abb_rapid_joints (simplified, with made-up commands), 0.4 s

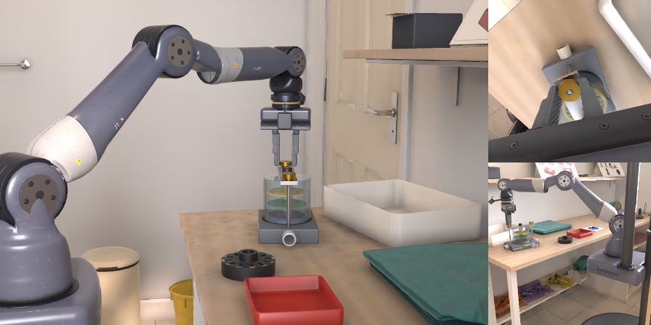R joints -30 57 31 0 91 -39, 607 312 150, 0 0 -100, 93 -37 0, 28. Torso joints 419. Camera 161 -1097 391, 24 96 -16, 97 -24 0
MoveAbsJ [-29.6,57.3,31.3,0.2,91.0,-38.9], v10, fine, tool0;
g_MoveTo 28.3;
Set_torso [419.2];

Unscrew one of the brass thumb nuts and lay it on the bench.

MoveAbsJ [-29.6,57.3,31.4,0.0,91.2,-95.2], v10, fine, tool0;
g_MoveTo 18.6;
